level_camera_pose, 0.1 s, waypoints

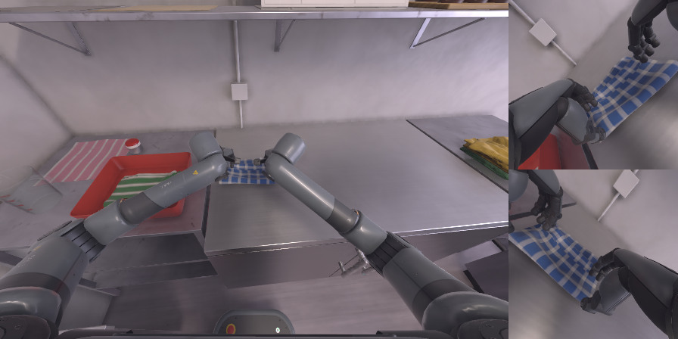R 66 487 464, 0 100 0, -14 0 99, 46, tips 17 16 123, 26 78 125, 6 78 124, -15 78 121. L -106 486 470, -1 100 0, -15 0 -99, 46, tips 17 -16 124, 26 -78 125, 6 -78 125, -15 -78 121. Base. Head 0 46. Camera 558, 0 72 70, 100 0 0
R516622366500600500486500599046t500500500i500500500m500500500r500500500 L473621367499600500485500401046t500500500i500500500m500500500r500500500 B500500500 E500500

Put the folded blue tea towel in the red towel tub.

R517622365500600500486500599046 L474622366499600500485500401046t500501500 E501500
